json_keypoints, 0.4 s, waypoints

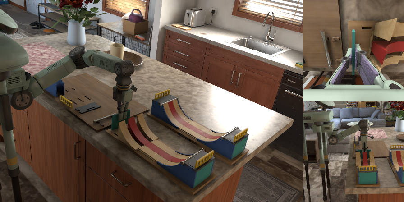R 534 -415 79, 1 1 -100, 1 -100 -1, 5. Base. Camera -341 -1360 837, 67 58 -46, 69 -71 10
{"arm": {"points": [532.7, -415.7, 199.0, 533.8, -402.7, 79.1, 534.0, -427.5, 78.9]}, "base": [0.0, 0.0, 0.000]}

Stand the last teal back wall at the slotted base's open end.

{"arm": {"points": [533.0, -415.7, 182.4, 533.9, -404.8, 62.4, 534.0, -425.1, 62.3]}, "base": [0.0, 0.1, 0.000]}
